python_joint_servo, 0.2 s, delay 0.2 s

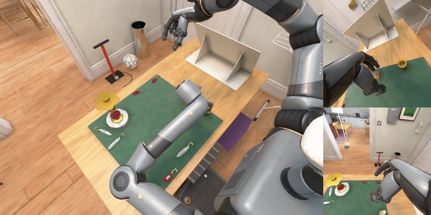R joints 121 80 -85 88 -76 75 -110, 573 -134 421, 12 47 -88, 93 -37 -8, 33, tips 17 13 123, 27 80 125, 6 44 75, -13 40 67. L joints 72 31 -58 118 66 -72 31, 441 -153 146, 0 -1 -100, -39 92 -1, 56, tips 17 -11 124, 27 -83 125, 6 -83 125, -13 -40 67. Torso joints 584. Camera 240 243 762, 39 -37 -84, -72 -70 -3
right.servo_j([2.118, 1.394, -1.481, 1.540, -1.322, 1.305, -1.928])
right.gripper.move(0.033)
right.move_thumb(0.017, 0.013, 0.123)
right.move_index(0.027, 0.080, 0.125)
right.move_middle(0.006, 0.044, 0.075)
right.move_ring(-0.013, 0.040, 0.067)
left.servo_j([1.265, 0.549, -1.011, 2.060, 1.150, -1.261, 0.533])
left.gripper.move(0.056)
left.move_thumb(0.017, -0.011, 0.124)
left.move_index(0.027, -0.083, 0.125)
left.move_middle(0.006, -0.083, 0.125)
left.move_ring(-0.013, -0.040, 0.067)
torso.move(0.584)

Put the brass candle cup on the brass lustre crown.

right.move_thumb(0.017, 0.012, 0.123)
right.move_index(0.026, 0.080, 0.125)
right.move_middle(0.006, 0.044, 0.074)
right.move_ring(-0.013, 0.040, 0.066)
left.servo_j([1.255, 0.361, -1.179, 2.035, 0.945, -1.216, 0.675])
left.move_thumb(0.017, -0.010, 0.124)
